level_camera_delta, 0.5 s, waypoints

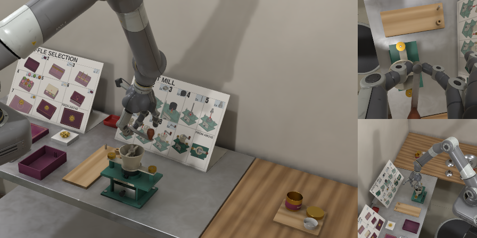R -113 858 1517, -20 95 22, 62 -4 78, 14, tips 0 -20 175, 30 98 175, 0 17 178, -30 95 176. Base. Camera 1084, 3 47 88, 100 -6 0

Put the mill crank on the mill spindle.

R531505445497476498486t500520492i500500500m500470485r500500500 B500500500
